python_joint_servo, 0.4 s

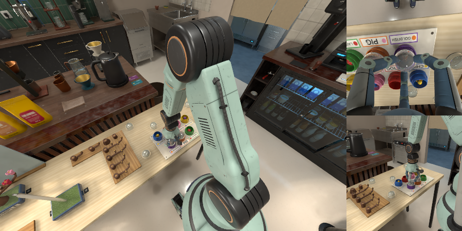R joints 2 27 132 0 13 -60, 337 -11 67, 0 0 -100, 52 85 0, 40, tips 0 -26 145, 26 16 144, -24 14 144. Torso joints 289. Base. Camera 33 169 754, 52 -34 -78, -54 -84 0
arm.servo_j([0.028, 0.472, 2.312, 0.004, 0.233, -1.054])
arm.gripper.move(0.040)
arm.move_thumb(0.000, -0.026, 0.145)
arm.move_index(0.026, 0.016, 0.144)
arm.move_middle(-0.024, 0.014, 0.144)
torso.move(0.289)
base.move(0.000, 0.000, 0.000)

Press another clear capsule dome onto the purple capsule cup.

arm.servo_j([0.027, 0.474, 2.308, 0.005, 0.236, -1.056])
arm.gripper.move(0.025)
arm.move_thumb(0.000, -0.012, 0.140)
arm.move_index(0.007, 0.004, 0.138)
arm.move_middle(-0.005, 0.003, 0.137)
